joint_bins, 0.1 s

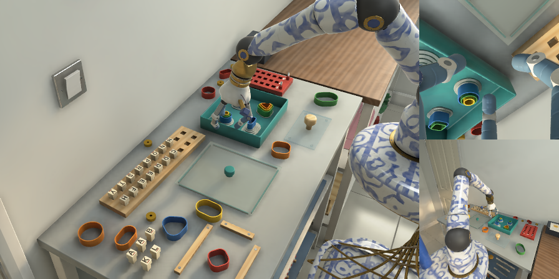R joints -42 40 -33 96 30 39 -18, 585 161 81, 22 4 -97, 95 23 23, 57, tips 0 -37 146, 31 18 147, -32 18 147. Torso joints 560. Base. Camera 129 1099 864, 37 -68 -64, -87 -49 2

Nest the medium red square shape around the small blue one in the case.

118 128 129 125 123 133 139 104 128 128 128 128 128 128 128 128 128 127 128 128 128
